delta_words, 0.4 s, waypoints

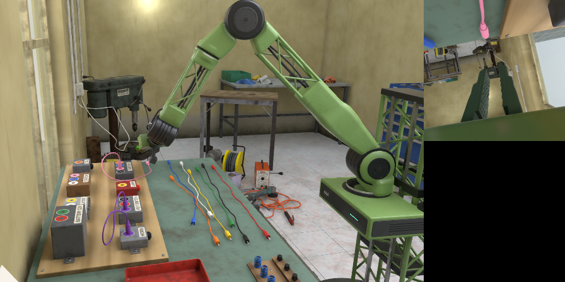R -254 453 1498, -37 50 78, -90 0 -43, 18. Base. Camera 1374, 1 27 96, 100 -2 0

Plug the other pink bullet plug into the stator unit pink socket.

R down 64 tipaway 0 B500500500
